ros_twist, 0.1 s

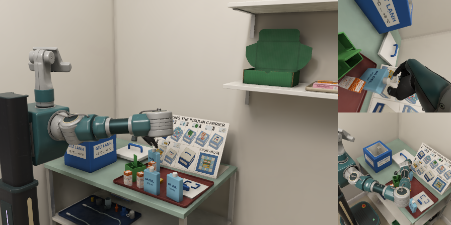R 546 -201 148, 54 -21 -81, 35 94 -1, 21, tips 15 22 124, 15 71 125, 7 44 74, -10 40 66, -22 39 60. Base. Camera -717 -1089 677, 83 52 -22, 53 -85 2

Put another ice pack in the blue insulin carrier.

twist: {linear: {x: -0.002, y: -0.006, z: -0.051}, angular: {x: 0.00, y: 0.00, z: 0.00}}
gripper: {position: 0.021}
thumb: {thumb_x: 0.000, thumb_y: 0.000, thumb_z: 0.000}
index: {index_x: 0.000, index_y: 0.000, index_z: 0.000}
middle: {middle_x: 0.000, middle_y: 0.000, middle_z: 0.000}
ring: {ring_x: 0.000, ring_y: 0.000, ring_z: 0.000}
little: {little_x: 0.000, little_y: 0.000, little_z: 0.000}
cmd_vel: {linear: {x: 0.000, y: 0.000}, angular: {z: 0.00}}
